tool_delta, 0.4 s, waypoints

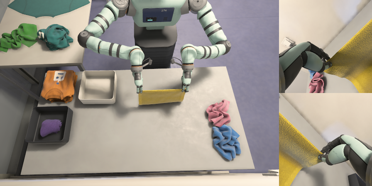R -24 868 421, 1 97 -25, 3 -25 -97, 0, tips 17 34 104, 18 48 106, 3 43 103. L 222 868 427, 0 97 -25, -2 25 97, 0, tips 14 -35 103, 18 -48 105, 3 -46 104. Base. Camera 1797, -3 91 42, 100 3 0

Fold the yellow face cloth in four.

R498489457509500500500t498513494i499488495m500499499 L499512457491499500500t500488495i499510496m500503499 B500500500
